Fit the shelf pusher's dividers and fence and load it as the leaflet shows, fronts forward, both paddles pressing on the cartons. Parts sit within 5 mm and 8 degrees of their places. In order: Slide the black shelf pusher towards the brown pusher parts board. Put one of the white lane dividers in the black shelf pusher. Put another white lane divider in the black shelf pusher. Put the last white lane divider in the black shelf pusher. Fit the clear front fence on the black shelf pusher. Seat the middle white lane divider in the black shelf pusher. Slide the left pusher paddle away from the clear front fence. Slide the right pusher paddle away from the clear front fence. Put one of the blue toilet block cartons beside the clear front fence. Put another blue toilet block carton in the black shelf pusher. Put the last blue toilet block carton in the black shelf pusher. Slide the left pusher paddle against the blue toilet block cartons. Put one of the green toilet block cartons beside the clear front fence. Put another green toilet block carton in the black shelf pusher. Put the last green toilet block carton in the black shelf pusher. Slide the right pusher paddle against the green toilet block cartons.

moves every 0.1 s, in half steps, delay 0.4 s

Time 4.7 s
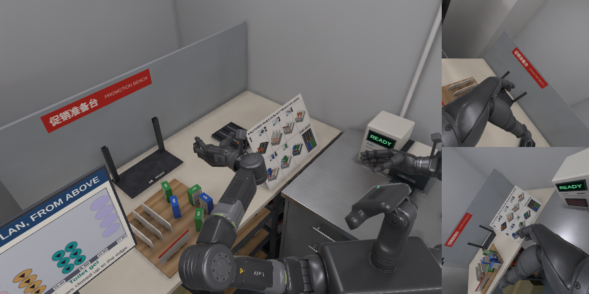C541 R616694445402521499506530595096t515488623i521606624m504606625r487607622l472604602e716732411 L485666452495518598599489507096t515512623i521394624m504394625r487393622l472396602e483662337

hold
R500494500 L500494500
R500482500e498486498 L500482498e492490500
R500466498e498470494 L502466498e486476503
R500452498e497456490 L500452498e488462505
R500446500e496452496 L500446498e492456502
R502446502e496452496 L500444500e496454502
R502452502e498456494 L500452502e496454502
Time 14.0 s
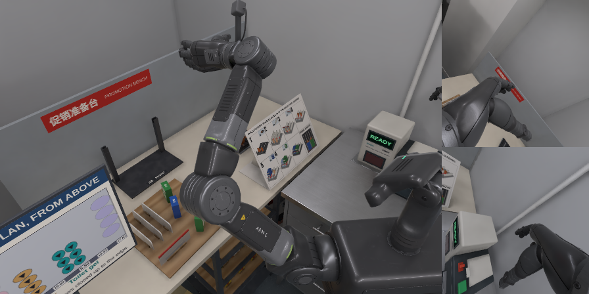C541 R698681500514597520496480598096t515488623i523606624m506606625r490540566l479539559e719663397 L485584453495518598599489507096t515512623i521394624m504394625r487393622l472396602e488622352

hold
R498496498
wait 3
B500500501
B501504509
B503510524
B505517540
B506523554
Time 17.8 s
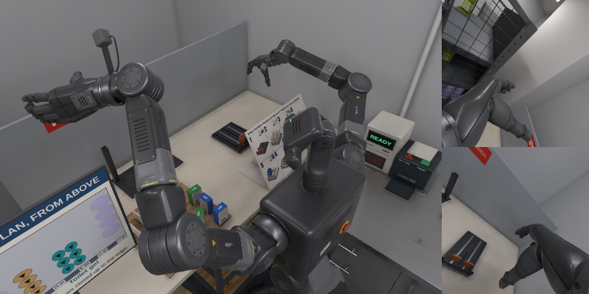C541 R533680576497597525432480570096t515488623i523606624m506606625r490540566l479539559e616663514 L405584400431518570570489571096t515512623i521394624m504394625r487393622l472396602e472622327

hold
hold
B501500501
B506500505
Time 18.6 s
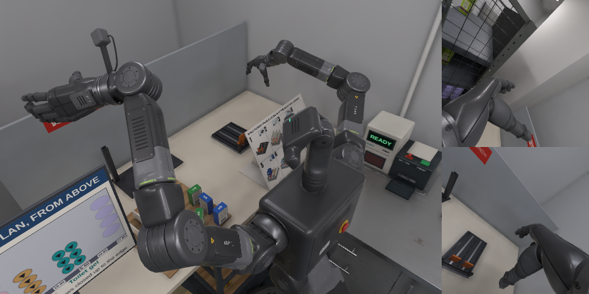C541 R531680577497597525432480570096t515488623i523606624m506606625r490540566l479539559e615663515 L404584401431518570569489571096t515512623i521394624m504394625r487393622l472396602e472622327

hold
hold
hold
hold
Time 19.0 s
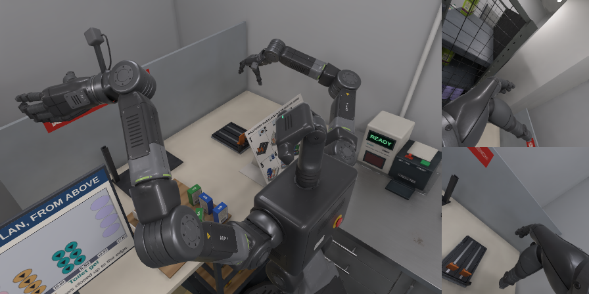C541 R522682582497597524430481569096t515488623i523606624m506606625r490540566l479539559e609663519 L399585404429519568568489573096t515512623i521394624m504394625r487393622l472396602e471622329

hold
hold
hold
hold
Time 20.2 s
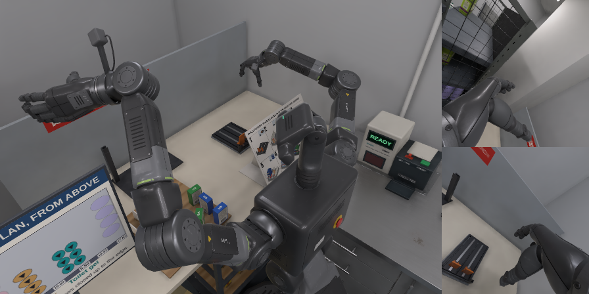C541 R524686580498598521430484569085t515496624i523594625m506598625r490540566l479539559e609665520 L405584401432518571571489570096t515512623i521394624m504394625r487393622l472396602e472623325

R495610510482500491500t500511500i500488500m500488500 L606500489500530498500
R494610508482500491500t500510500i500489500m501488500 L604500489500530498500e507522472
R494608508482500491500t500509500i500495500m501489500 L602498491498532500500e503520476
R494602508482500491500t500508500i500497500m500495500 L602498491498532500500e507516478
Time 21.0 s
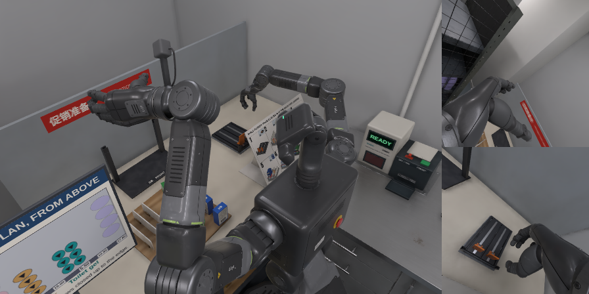C541 R523730583511599494430512570030t515523624i524568625m507569625r490540566l479539559e597676525 L446584398465518592592490538096t515512623i521394624m504394625r487393622l472396602e477632311

R498508500498500500500t500504499i500498499m500498499r500500499 L602498491500532500500
Rt500499500i500502500m500501500r499500500 L594498491498528500500
Rr500500501 L580498492498524500500
Rt500499501r500500501 L562498495500518498500
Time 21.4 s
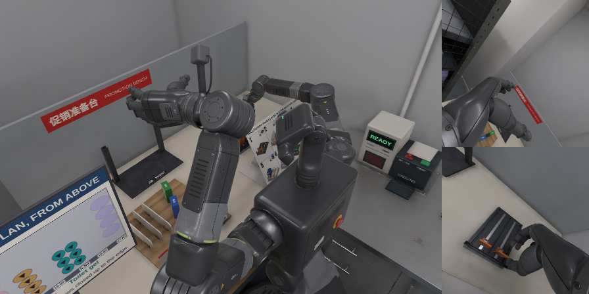C541 R522743584515598486430521568023t515527624i524565625m506565625r490540566l479539559e592680526 L469584397484518597598490518096t515512623i521394624m504394625r487393622l472396602e480633308

L540500498500514498500
L520500499500508500500
hold
hold
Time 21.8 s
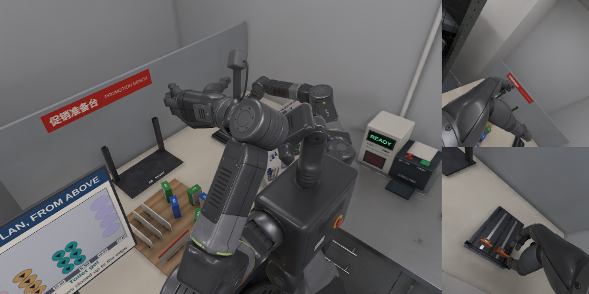C541 R522743584515598485430521568023t515527624i524566625m506566625r490540566l479539559e591681526 L488584395502518598599490499096t515512623i521394624m504394625r487393622l472396602e482633307

hold
hold
hold
L496498500
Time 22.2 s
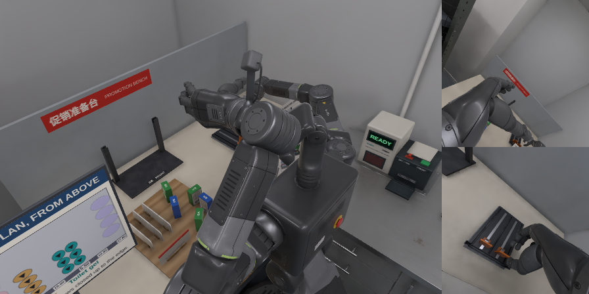C541 R522743584515598485430521568024t515527625i524566625m506566625r490540567l479539559e591681526 L492584395507518598599490495096t515512623i521394624m504394625r487393622l472396602e483633307

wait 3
R504516498
R508534494
R508550494
R506552498e502514502
R504552498
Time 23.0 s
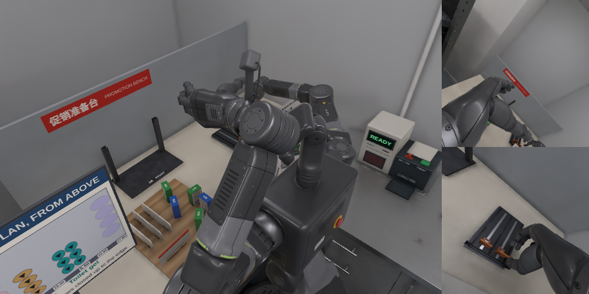C541 R522743584514598486430520568024t515527625i524566625m506566625r490540567l479539559e592681526 L492584395507518598599489495096t515512623i521394624m504394625r487393622l472396602e483633307

R502548498
R502542496
R500532498
R500516498
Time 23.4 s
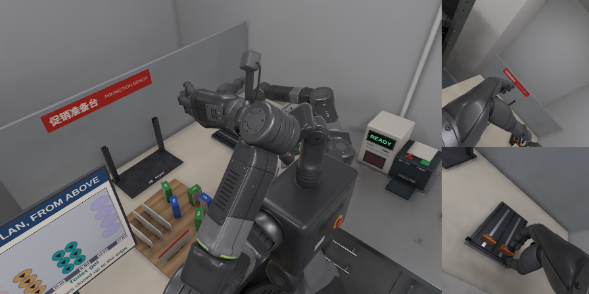C541 R524753583515598485430521568024t515527625i524566625m506566625r490540567l479539559e592684526 L492584395507518598599489495096t515512623i521394624m504394625r487393622l472396602e483633307

hold
hold
Rt500504500i500499501m500498501
Rt500506500i500497501m500496501
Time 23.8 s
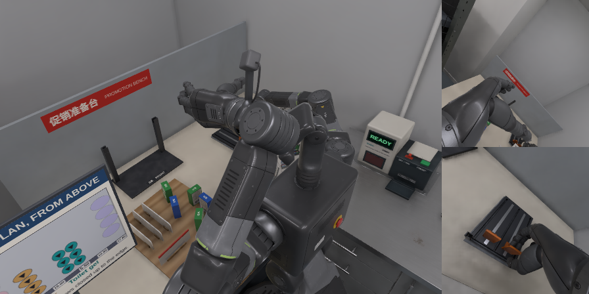C541 R524762583515598485430521568024t515527625i524566625m506566625r490540567l479539559e592687526 L492584395507518598599489495096t515512623i521394624m504394625r487393622l472396602e483633307

Rt500506500i500496500m500495500
Rt500506500i500494500
Rt500505499i500493499m500499499
Rt500505499i500499499
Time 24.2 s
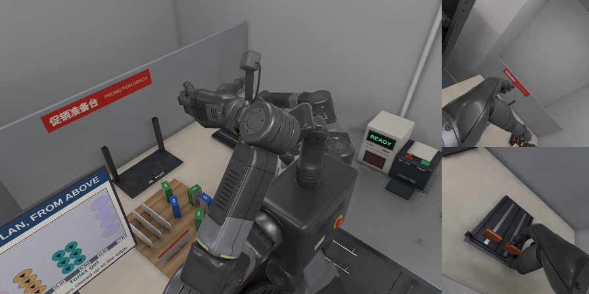C541 R524762583515598485430521568019t515530625i524566626m506564626r490540567l479539559e592687526 L492584395507518598599489495096t515512623i521394624m504394625r487393622l472396602e483633307

Rt500505500
hold
Rt500503500
Rt500500499i499500500
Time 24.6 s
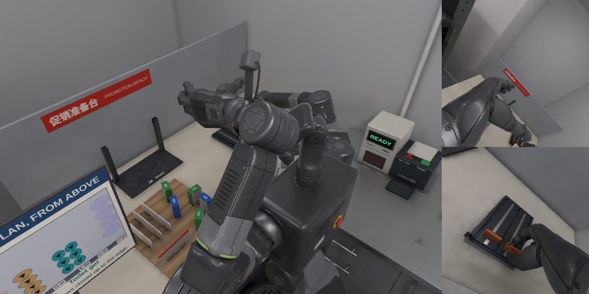C541 R524762583514598486430520568010t515537624i524562626m507563625r490540567l479539559e592687526 L492584395507518598599489495096t515512623i521394624m504394625r487393622l472396602e483633307

Rt501509496i499495499m499494498r500500498l500500499
Rt502522490i498488496m499488495r500500497l500500497
Rt504533481i497481493m499482491r500500497
Rt505532480i497481492m499481490r500500497
R500498500t505531481r500500497l501501498
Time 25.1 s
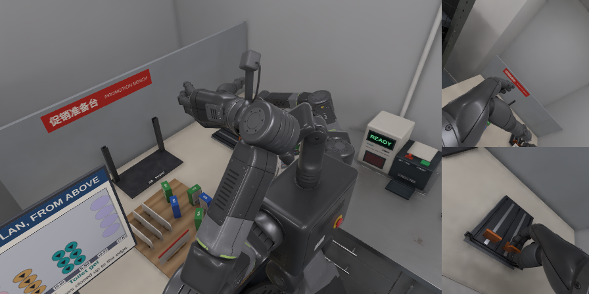C541 R524762583515598485430521568008t516541624i524564625m507564625r490540566l479539559e592687526 L492584395507518598599489495096t515512623i521394624m504394625r487393622l472396602e483633307

Rm499482491r500500497l501501498
Rr500500497l501501498
Rr500500497l500500498
hold
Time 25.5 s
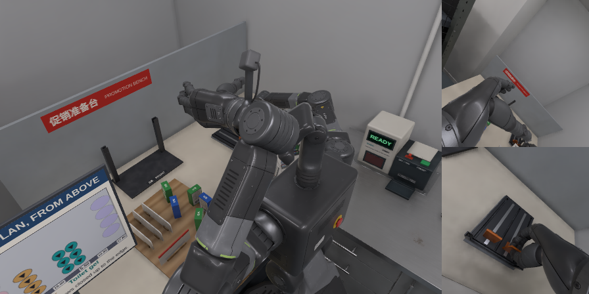C541 R524762583514598486430520568000t516546622i523561625m506561624r490540562l479540556e592687526 L492584395507518598599489495096t515512623i521394624m504394625r487393622l472396602e483633307

Rr500501498l500500498
hold
hold
R502498498r500501499l500501499
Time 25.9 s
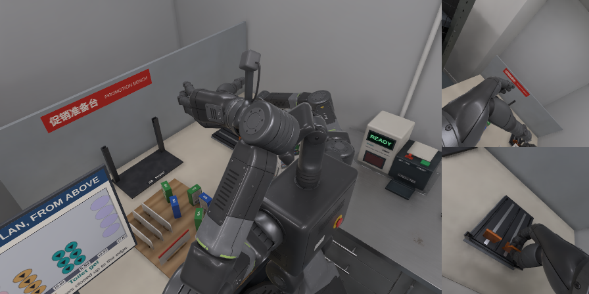C541 R524762583514598486430520568000t516546622i523561625m507561624r490540558l479541553e592688526 L492584395507518598599489495096t515512623i521394624m504394625r487393622l472396602e483633307

R502496496500500500500
hold
Rr499501499
hold
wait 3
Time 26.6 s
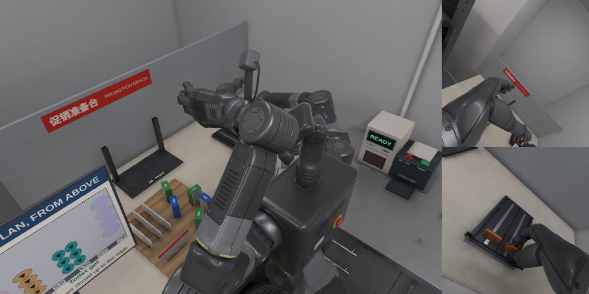C541 R524762583514598486430520568000t516547622i523561625m507561625r490542556l478542551e593687526 L492584395507518598599489495096t515512623i521394624m504394625r487393622l472396602e483633307

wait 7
R493496490
R485496483
R472496469
R460496460
R449496447500502500500e482486503
R441496439498508502500e478482503
R439496435498520502500
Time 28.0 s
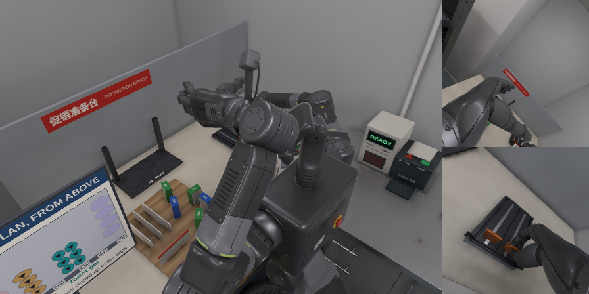C541 R524762582514598486430520569000t516546622i523561625m507561624r490542556l478542551e593687526 L492584396507518598599489495096t515512623i521394624m504394625r487393622l472396602e482633307

R443496439500532500500t504532479m498485492r500501499
R443496443500540500500
R441496447498544500500
R431496445498546502500
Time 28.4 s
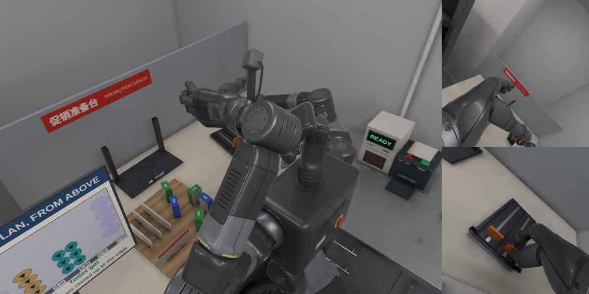C541 R516762572513598485434520572000t517545622i523561625m507559624r490542556l478542551e590684526 L492584395507518598599490495096t515512623i521394624m504394625r487393622l472396602e482633307

R427496450498546500500m501486493
R428496454500546500500e421492490
R430496454498546502500e419496488
R433498451498542500500e425500484
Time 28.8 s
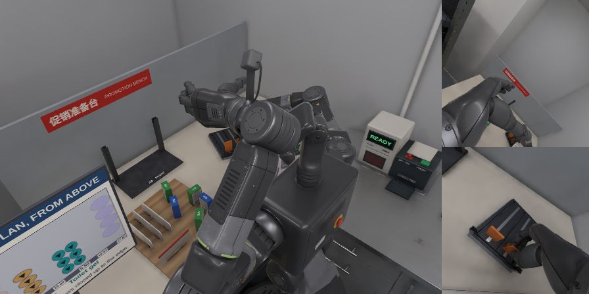C541 R506762562509598482457520588000t515545622i522561624m504559624r490543556l478542551e581682526 L493584395507518598599490495096t515512623i521394624m504394625r487393622l472396602e482633307

R439496447498538502500e427498482
R449498449500532500500e437498481
R453496446498524502500
R464496456496516502500t505530482m500483492
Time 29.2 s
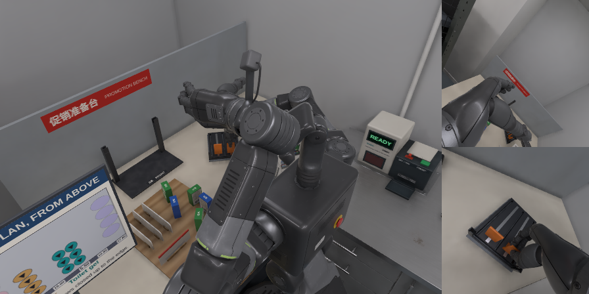C541 R494762554502598481488519597000t515546622i523561624m505560624r490543556l478542551e567681524 L492584395507518598599489495096t515512623i521394624m504394625r487393622l472396602e482633307

R470498463496510502500
R481498477
hold
hold
